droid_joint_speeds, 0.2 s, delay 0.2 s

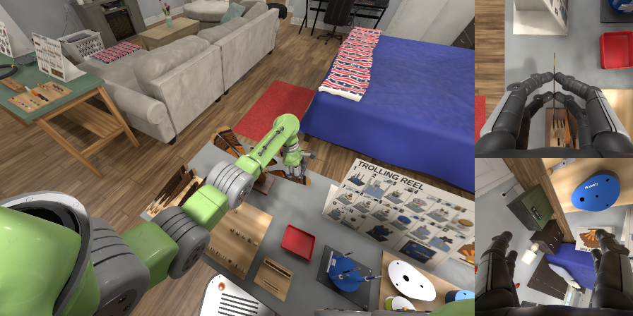R joints 80 -6 61 71 147 105 14, 180 -760 276, 11 -63 -77, 63 64 -44, 126, tips 18 -74 147, 18 74 147, -18 74 147, -18 -74 147. L joints -25 37 37 18 59 -108 41, 572 -152 149, -13 -40 -91, -94 33 -1, 0, tips 19 7 146, 18 -8 147, -18 -8 147, -18 8 147. Torso joints 820. Base. Head 12 52. Camera 107 12 804, 60 13 -79, 21 -98 0

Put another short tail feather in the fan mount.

[0.00, -0.01, -0.03, 0.01, 0.02, -0.04, 0.02, 0.00, 0.000, 0.000, 0.000, 0.000, 0.000, 0.000, 0.000, 0.000, 0.000, 0.000, 0.000, 0.000, 0.13, 0.07, 0.17, 0.00, 0.26, -0.46, 0.38, 0.95, 0.000, 0.006, -0.003, 0.000, -0.006, 0.000, 0.000, -0.006, -0.001, 0.000, 0.006, -0.001, 0.013, 0.000, 0.000, 0.00, 0.00, 0.00]
